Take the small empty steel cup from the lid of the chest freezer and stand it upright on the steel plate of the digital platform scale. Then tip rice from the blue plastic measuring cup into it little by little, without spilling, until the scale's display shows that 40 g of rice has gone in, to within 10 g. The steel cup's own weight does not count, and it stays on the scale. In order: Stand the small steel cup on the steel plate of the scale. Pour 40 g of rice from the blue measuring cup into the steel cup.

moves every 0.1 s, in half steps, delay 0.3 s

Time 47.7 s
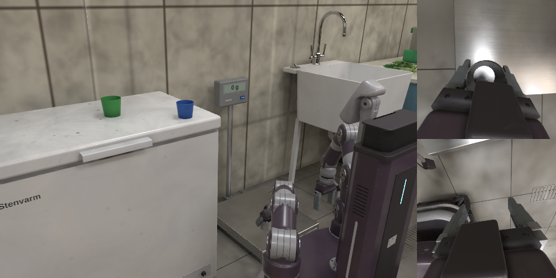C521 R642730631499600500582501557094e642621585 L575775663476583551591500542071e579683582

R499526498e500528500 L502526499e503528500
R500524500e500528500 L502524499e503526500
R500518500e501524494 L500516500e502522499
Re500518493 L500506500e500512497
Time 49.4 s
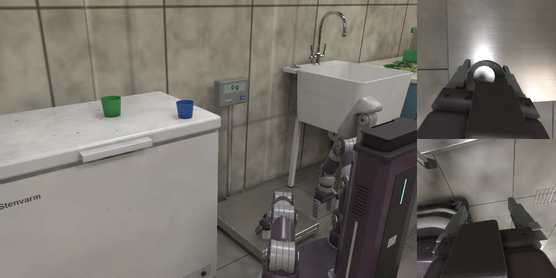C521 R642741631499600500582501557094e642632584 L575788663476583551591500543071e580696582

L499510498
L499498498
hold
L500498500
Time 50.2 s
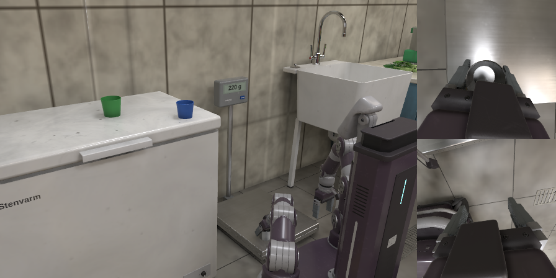C521 R642741631499600500582501557094e642632584 L575790663476583551591500543071e579698582

L500496500500500500523
hold
hold
hold
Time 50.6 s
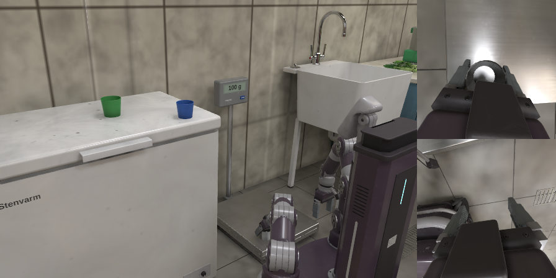C521 R642741631499600500582501557094e642632584 L575790663476583551591500542071e579698582

L502494496
L505478487
L512458475
L516440464
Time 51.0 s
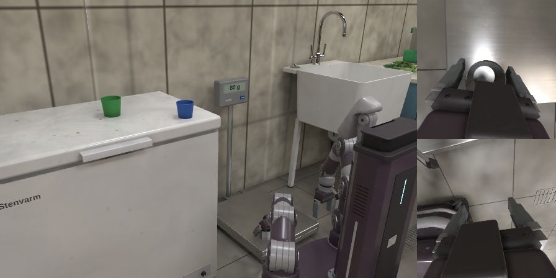C521 R642741631499600500582501557094e642632584 L575790663476583550591500542094e580697582

L517430459
L517436461
L513450469
L507470483
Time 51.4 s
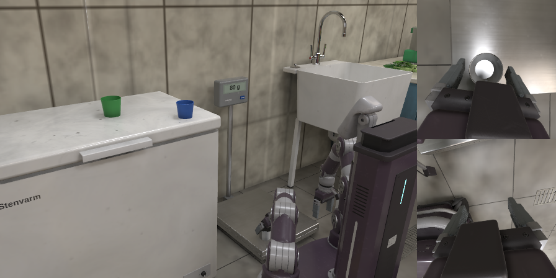C521 R642741631499600500582501557094e642632584 L578782658477583551591500542094e581688578

hold
hold
hold
L499498498
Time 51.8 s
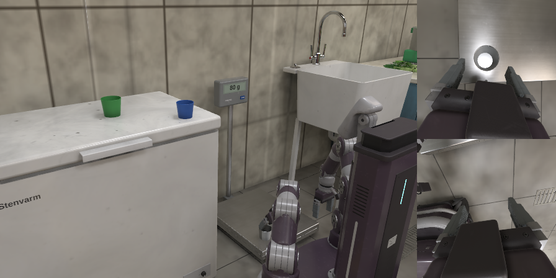C521 R642741631499600500582501557094e642632584 L581771652477583551591500542094e582677573

hold
R500496500 L500496500
R500492500 L500492500
R499486498e500486500 L500486500e501488502
R499478498e500478503 L500478500e501480502
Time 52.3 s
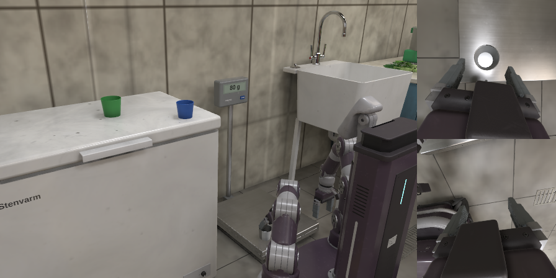C521 R642741631499600500582501557094e642632584 L581771652476583551591500542094e582676573

R500474500e501472504 L500472500e501474502
R500468500e501470502 L499468498e501470502
R500460500e500464500 L500462500e500464500
R500456497e500460497 L500456500e500460500
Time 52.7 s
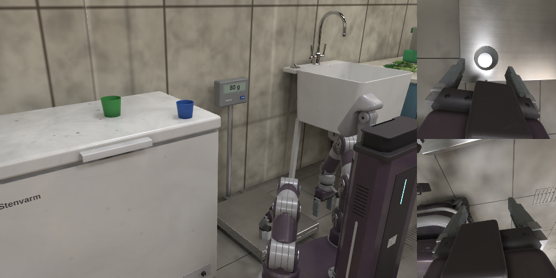C521 R642738631499600500582501557094e642629584 L581768652476583551591500543094e582674573

R500450497e499458496 L499450498e502454499
R500448500e499456496 L499448498e500452497
R500452500e500458500 L500452500e502456499
R499456498e500458500 L500454500e501458502
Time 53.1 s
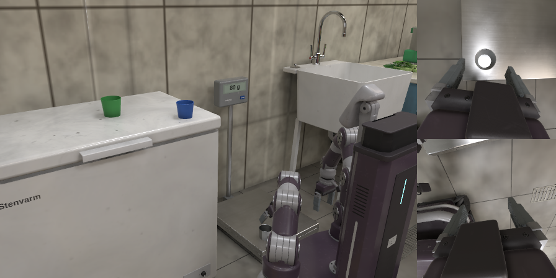C521 R642730631499600500582501557094e642621584 L581760652476583551591500543094e582666573

R499458498e500458503 L500456500e501458502
R499456498e501458502 L500456500e500458500
R502456499e500458500 L502456499e502458499
R502458499e501460502 L500458497e502460499
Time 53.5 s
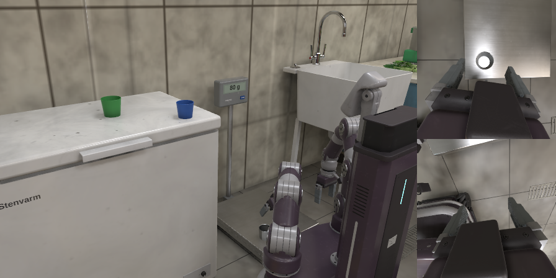C521 R642719631499600500582501557094e642612583 L581750652476583550590500543094e582655573

R499458498e501460502 L499458498e500460500
R499460498e500460503 L500460500e501462502
R499458498e501460502 L500458500e501460502
R500458500e501460502 L500458500e500460500
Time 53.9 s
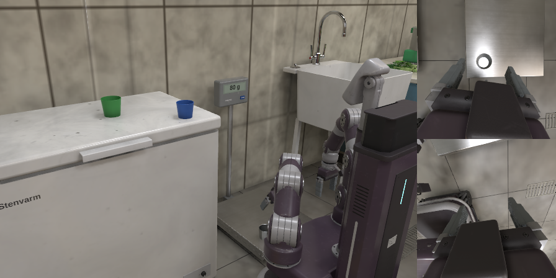C521 R642710631499600500582501557094e642602583 L581740652476583550591500543094e582646573

R500456500e500458500 L499454498e500458500
R500458497e500458500 L499456498e500460500
R500458497e501460502 L500458500e501462502
R500456500e500460500 L500456500e501460502
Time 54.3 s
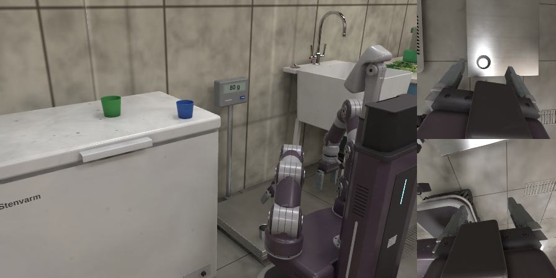C521 R642701631499600500582501557094e642593583 L581731652476583551591500542094e582637573

R500456500e500460500 L500456497e500458500
R499458498e500460500 L500460497e500462500
R499460498e500460503 L500460500e501462502
R499456498e500458500 L500456500e500458500
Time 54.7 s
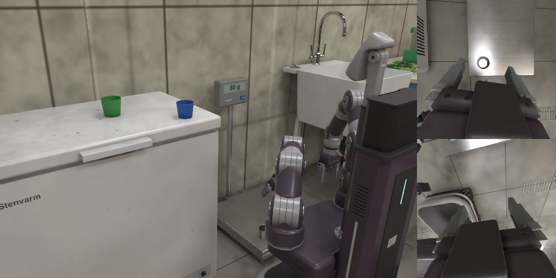C521 R642691631499600500582501557094e642584583 L581722652476583550591500543094e582628573

R499456498e500458500 L499456498e500460500
R500460497e500460503 L499460498e500462500
R500458497e501460502 L499458498e501460502
R500456500e500458500 L500454500e500458500
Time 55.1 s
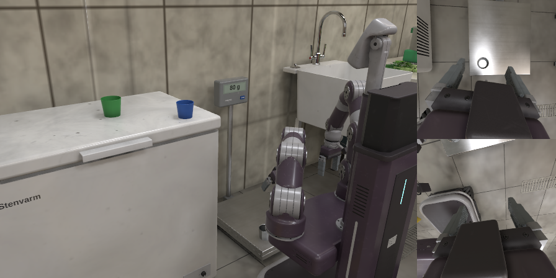C521 R642682631499600500582501557094e642575583 L581713652476583550591500543094e582619573

R500458500e501460502 L502456499e500460500
R499458498e500462500 L500458497e501460502
R499456498e499460498 L499458498e500460500
R500458497e500460500 L499458498e500462500
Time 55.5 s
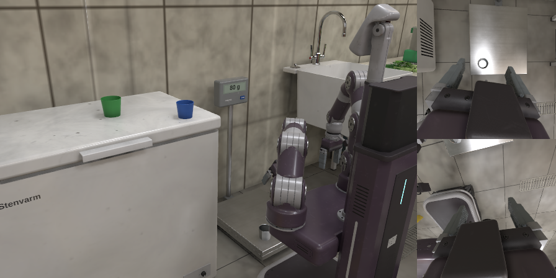C521 R642673631499600500582501557094e642566583 L581704652476583551591500543094e582609573

R500460497e501460502 L499458498e500462500
R499460498e500462503 L500460500e501462502
R499458498e501460502 L500458500e501460502
R499458498e501460502 L500458497e501460502
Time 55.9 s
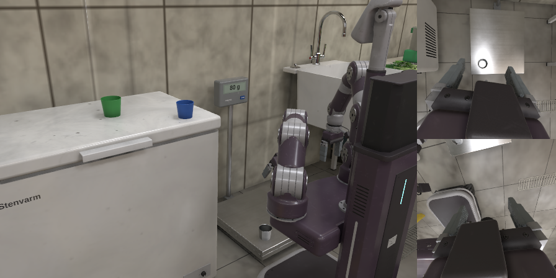C521 R642664631499600500582501557094e642557583 L581695652476583550591500543094e582600573

R499458498e501460502 L500458497e502460499
R500458500e501460502 L499458498e500462500
R502458499e500460500 L499458498e500462500
R500460497e500462500 L500458500e501462502
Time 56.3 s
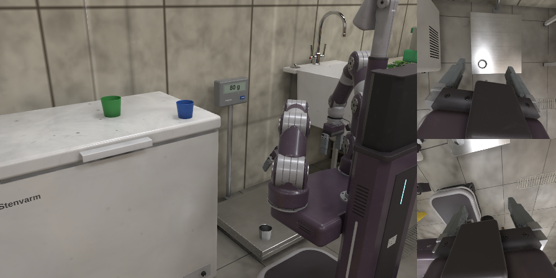C521 R642656631499600500582501557094e642548583 L581686652476583551591500543094e582591573

R499462498e500462503 L500462500e501464502
R499468498e500464507 L500468497e501468502
R499474498e500468507 L500474497e501474502
R500480497e501478504 L499482498e501482502
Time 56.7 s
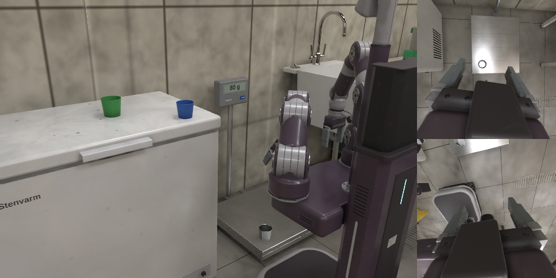C521 R642647631499600500582501557094e642539583 L581677652476583551591500543094e582583573

R500486497e500488500 L499488498e501490502
hold
hold
hold
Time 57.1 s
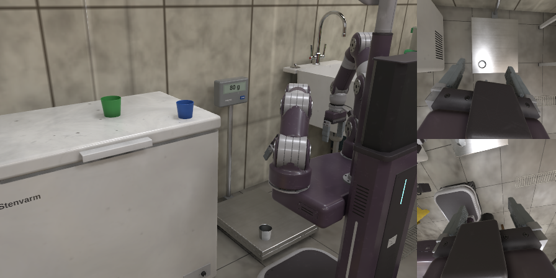C521 R642641631499600500582501557094e642532584 L581672652476583550591500542094e582577573

hold
R499494498 L499494498
R499486498e500488500 L500484497e500488500
R499472498e501474502 L500472497e501474502
R500462497e500464500 L499462498e501464502
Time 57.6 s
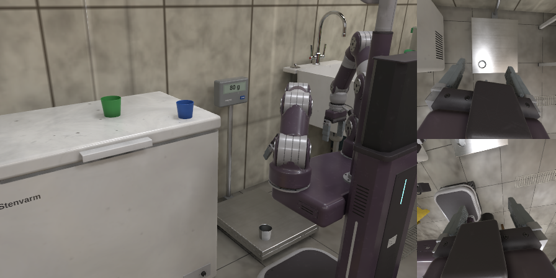C521 R642641631499600500582501557094e642532584 L581671652476583550591500542094e582576573

R500452497e501460494 L499452498e500458500
R499448498e500458493 L499448498e500456497
R499454498e500460497 L500454497e502460499
R499462498e500464503 L500462500e501464502
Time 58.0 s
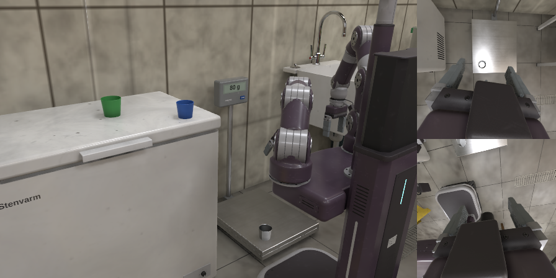C521 R642634631499600500582501557094e642527584 L581665652476583550591500542094e582571573

R502462499e501464502 L500462500e501464502
R500462497e501464502 L499462498e500464500
R499460498e500462500 L500460497e502462499
R499462498e500464503 L500460497e500464500
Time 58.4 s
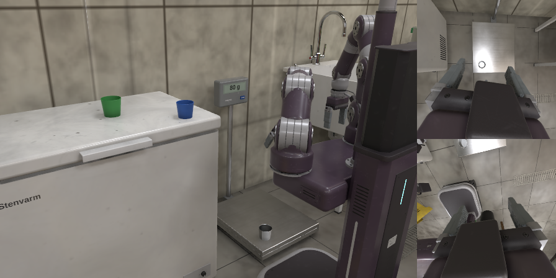C521 R642625631499600500582501557094e642518583 L581655652476583550591500543094e582562573

R500460497e500462500 L499460498e500462500
R500460497e500462500 L499460498e501462502
R499460498e501462502 L500460497e501464502
R499462498e500462503 L500462497e502464499
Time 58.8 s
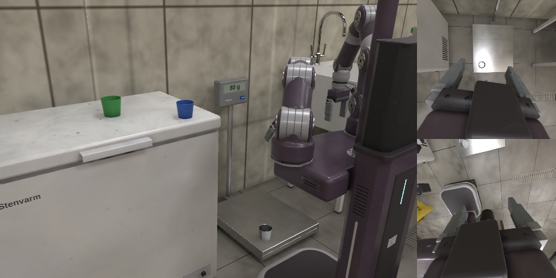C521 R642616631499600500582501557094e642510583 L581647652476583550591500543094e582553573

R499460498e500462500 L499460498e500462500
R500460497e500462500 L499460498e501462502
R500464497e501464504 L499464498e501466502
R499474498e500468510 L500474497e502474503
